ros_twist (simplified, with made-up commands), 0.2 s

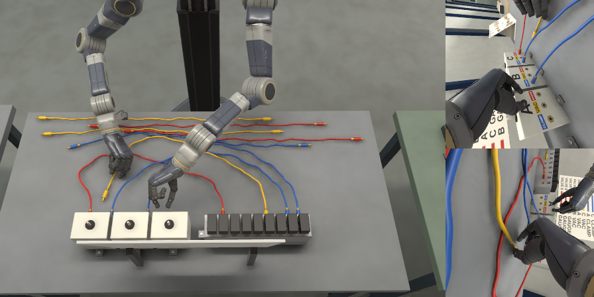R 528 -278 12, 65 -34 -68, 50 86 4, 8, tips 14 31 124, 15 65 126, 6 44 74, -10 40 63, -21 39 59. L 679 -95 114, 73 -3 -68, 0 100 -4, 7, tips 15 -31 124, 15 -63 126, 6 -44 74, -9 -40 66, -21 -39 59. Base. Camera 1076 81 1202, -47 1 -88, 1 100 0

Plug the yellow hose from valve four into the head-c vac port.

right_twist: {linear: {x: -0.001, y: 0.002, z: 0.011}, angular: {x: 0.00, y: 0.00, z: 0.00}}
right_gripper: {position: 0.012}
right_thumb: {thumb_x: 0.004, thumb_y: -0.006, thumb_z: 0.002}
right_index: {index_x: 0.002, index_y: -0.013, index_z: -0.001}
right_middle: {middle_x: 0.000, middle_y: 0.000, middle_z: 0.000}
right_ring: {ring_x: 0.000, ring_y: 0.000, ring_z: 0.005}
right_little: {little_x: 0.000, little_y: 0.000, little_z: 0.000}
left_twist: {linear: {x: 0.000, y: 0.000, z: 0.000}, angular: {x: 0.00, y: 0.00, z: 0.00}}
left_gripper: {position: 0.007}
left_thumb: {thumb_x: 0.000, thumb_y: 0.000, thumb_z: 0.000}
left_index: {index_x: 0.000, index_y: 0.000, index_z: 0.000}
left_middle: {middle_x: 0.000, middle_y: 0.000, middle_z: 0.000}
left_ring: {ring_x: 0.000, ring_y: 0.000, ring_z: 0.000}
left_little: {little_x: 0.000, little_y: 0.000, little_z: 0.000}
cmd_vel: {linear: {x: 0.000, y: 0.000}, angular: {z: 0.00}}
